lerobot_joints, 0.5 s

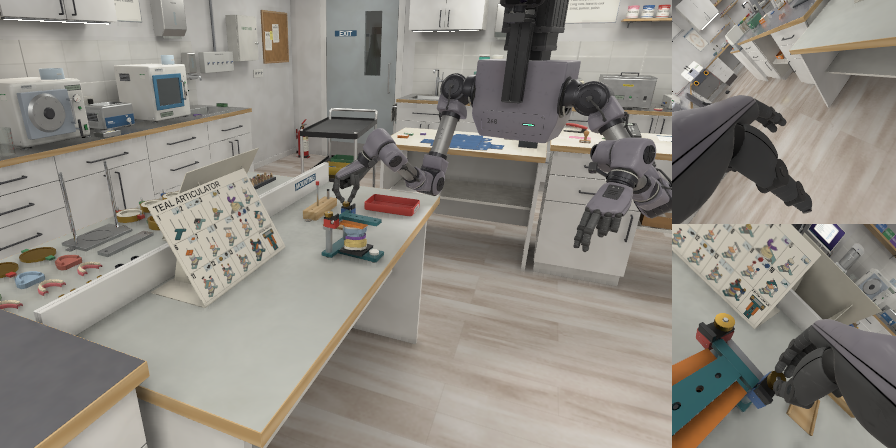R joints 20 2 104 -33 -103 50, 500 -373 166, 1 -1 -100, 45 -89 2, 10, tips 13 36 123, 22 59 124, 5 61 125, -12 43 57, -28 40 52. L joints 7 40 129 40 -89 16, 470 360 214, 0 0 -100, -98 17 0, 96, tips 15 10 124, 26 -103 125, 5 -104 125, -11 -40 66, -27 -37 59. Torso joints 733. Base. Camera 1635 516 650, -72 -59 -37, -64 77 0
{"right_j1.pos": 19.8, "right_j2.pos": 1.6, "right_j3.pos": 104.3, "right_j4.pos": -32.6, "right_j5.pos": -102.6, "right_j6.pos": 49.8, "right_grip.pos": 10, "right_thumb_x.pos": 13.2, "right_thumb_y.pos": 35.5, "right_thumb_z.pos": 122.9, "right_index_x.pos": 21.6, "right_index_y.pos": 59.5, "right_index_z.pos": 124.3, "right_middle_x.pos": 5.0, "right_middle_y.pos": 61.4, "right_middle_z.pos": 124.6, "right_ring_x.pos": -11.7, "right_ring_y.pos": 42.8, "right_ring_z.pos": 57.2, "right_little_x.pos": -27.7, "right_little_y.pos": 39.9, "right_little_z.pos": 51.6, "left_j1.pos": 7.0, "left_j2.pos": 40.5, "left_j3.pos": 128.6, "left_j4.pos": 39.9, "left_j5.pos": -88.8, "left_j6.pos": 15.9, "left_grip.pos": 100, "left_thumb_x.pos": 14.8, "left_thumb_y.pos": 10.0, "left_thumb_z.pos": 123.7, "left_index_x.pos": 25.7, "left_index_y.pos": -103.3, "left_index_z.pos": 124.8, "left_middle_x.pos": 5.0, "left_middle_y.pos": -104.0, "left_middle_z.pos": 125.4, "left_ring_x.pos": -11.3, "left_ring_y.pos": -40.0, "left_ring_z.pos": 65.7, "left_little_x.pos": -27.0, "left_little_y.pos": -37.4, "left_little_z.pos": 59.4, "t1.pos": 732.7, "forward.pos": 0.0, "left.pos": 0.0, "turn_left.pos": 0.0}

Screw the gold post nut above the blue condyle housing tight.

{"right_j1.pos": 15.8, "right_j2.pos": 7.9, "right_j3.pos": 113.2, "right_j4.pos": -15.9, "right_j5.pos": -98.6, "right_j6.pos": 33.4, "right_grip.pos": 25, "right_thumb_x.pos": 14.8, "right_thumb_y.pos": 27.6, "right_thumb_z.pos": 124.3, "right_index_x.pos": 22.6, "right_index_y.pos": 65.9, "right_index_z.pos": 125.1, "right_middle_x.pos": 5.0, "right_middle_y.pos": 65.9, "right_middle_z.pos": 125.0, "right_ring_x.pos": -11.6, "right_ring_y.pos": 40.8, "right_ring_z.pos": 65.2, "right_little_x.pos": -27.5, "right_little_y.pos": 38.0, "right_little_z.pos": 58.2, "left_j1.pos": 7.1, "left_j2.pos": 40.3, "left_j3.pos": 128.6, "left_j4.pos": 39.8, "left_j5.pos": -88.9, "left_j6.pos": 15.8, "left_grip.pos": 100, "left_thumb_x.pos": 14.9, "left_thumb_y.pos": 10.2, "left_thumb_z.pos": 123.8, "left_index_x.pos": 25.8, "left_index_y.pos": -103.3, "left_index_z.pos": 124.8, "left_middle_x.pos": 5.0, "left_middle_y.pos": -104.5, "left_middle_z.pos": 125.4, "left_ring_x.pos": -11.4, "left_ring_y.pos": -40.0, "left_ring_z.pos": 65.8, "left_little_x.pos": -27.4, "left_little_y.pos": -37.8, "left_little_z.pos": 59.0, "t1.pos": 732.7, "forward.pos": 0.1, "left.pos": 0.0, "turn_left.pos": 0.0}
